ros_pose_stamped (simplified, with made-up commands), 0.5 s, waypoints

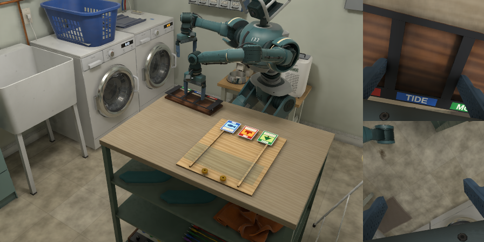R 382 -244 160, -1 1 -100, 99 16 -1, 110. L 492 68 47, 1 0 -100, 43 -90 0, 101. Base. Camera 1259 1448 875, -38 -76 -53, -90 44 1
right_pose: {position: {x: 0.3822, y: -0.2437, z: 0.1596}, orientation: {x: -0.647, y: -0.762, z: 0.000, w: 0.006}}
right_gripper: {position: 0.1100}
left_pose: {position: {x: 0.4925, y: 0.0677, z: 0.0475}, orientation: {x: -0.975, y: -0.220, z: -0.003, w: 0.001}}
left_gripper: {position: 0.1007}
base: {forward: 0.0000, left: 0.0000, turn_left: 0.000}

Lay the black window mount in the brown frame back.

right_pose: {position: {x: 0.3823, y: -0.2434, z: 0.1596}, orientation: {x: -0.647, y: -0.762, z: 0.000, w: 0.006}}
left_pose: {position: {x: 0.4926, y: 0.0678, z: 0.0373}, orientation: {x: -0.975, y: -0.221, z: -0.003, w: 0.001}}
left_gripper: {position: 0.0958}
